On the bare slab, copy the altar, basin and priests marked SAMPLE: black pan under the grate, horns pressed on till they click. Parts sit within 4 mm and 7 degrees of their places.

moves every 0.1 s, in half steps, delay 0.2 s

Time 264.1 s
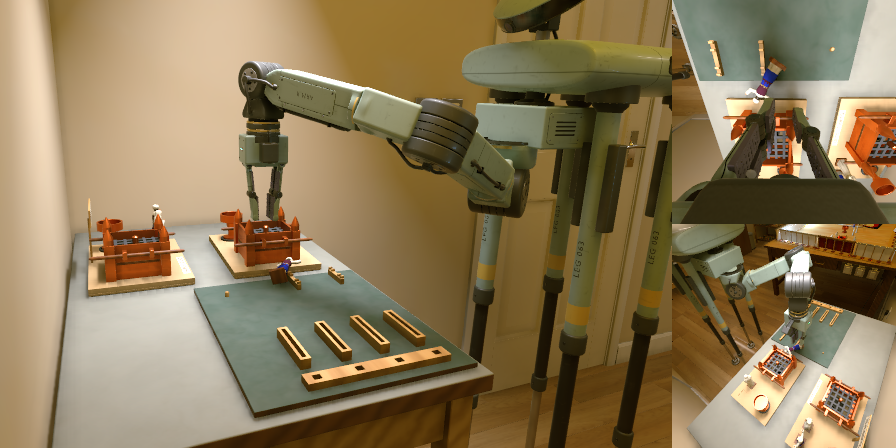C515 R465556499500600500408500460022e539514450

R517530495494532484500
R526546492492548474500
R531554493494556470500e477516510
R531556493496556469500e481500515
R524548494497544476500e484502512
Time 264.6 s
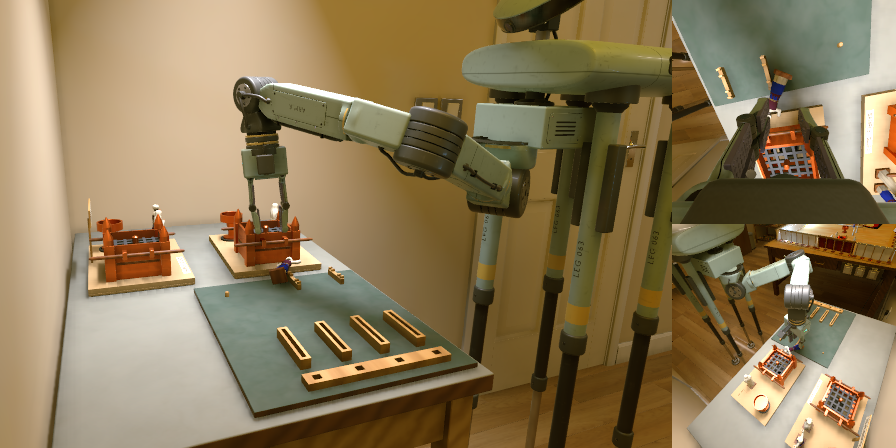C515 R470564498514599493402513487037e536517451

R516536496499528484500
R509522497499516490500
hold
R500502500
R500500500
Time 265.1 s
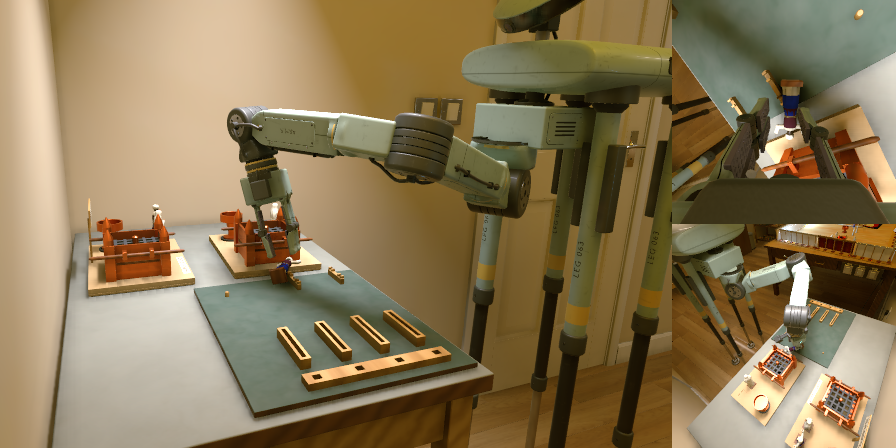C515 R475574497527595485406529516037e532519453

hold
R499508501
R494520503e497498503
R496530504e500488506
R499534501e501494501
R503530497e506502495
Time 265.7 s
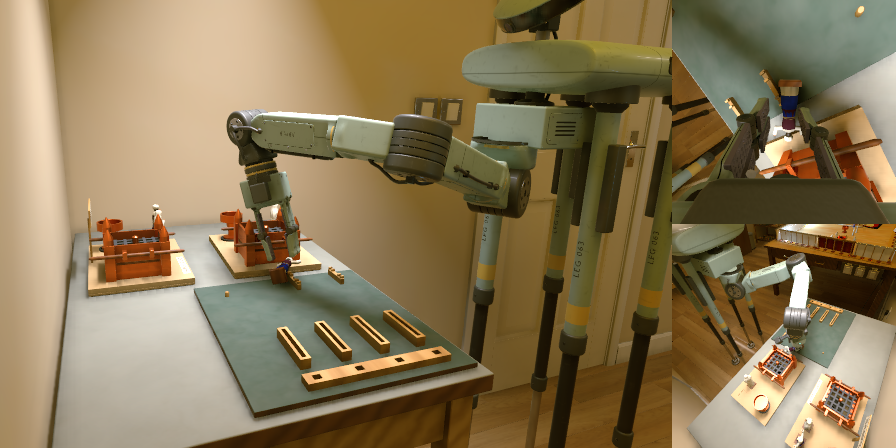C515 R474576497527595485406529516037e531519454

R503522497503500500500
R504512499
hold
R500500500
R499500501500500500473
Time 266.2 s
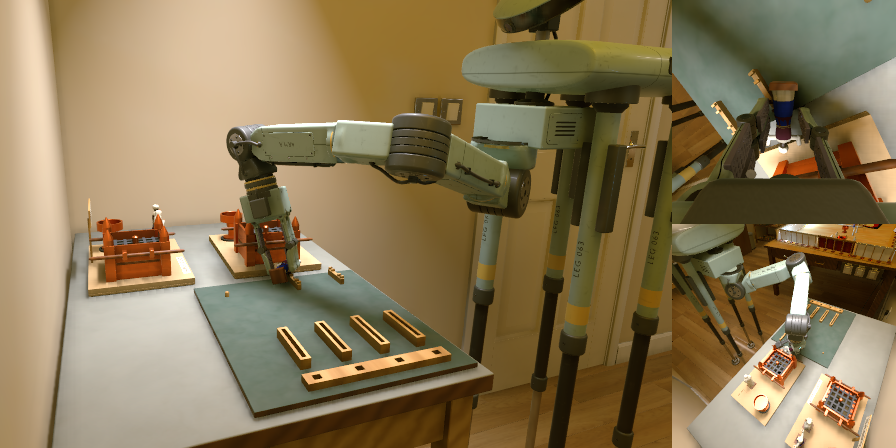C515 R475583497527595486406529516037e532519454

R500500500
hold
hold
hold
hold
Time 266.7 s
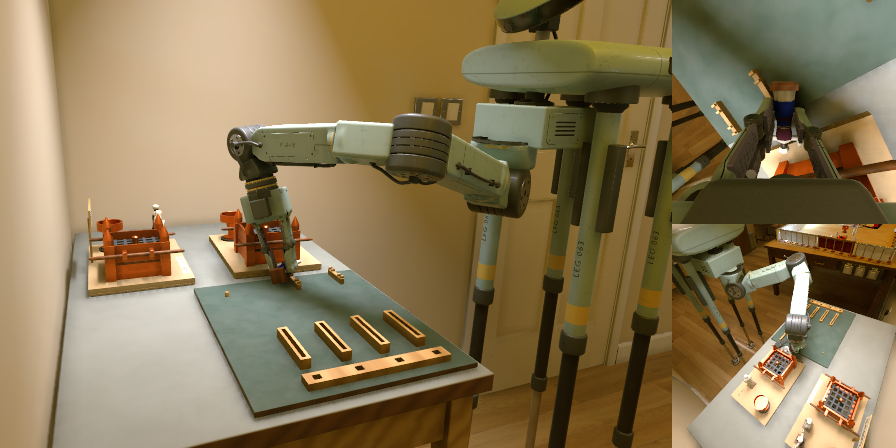C515 R475583497527595486406529516023e532519453

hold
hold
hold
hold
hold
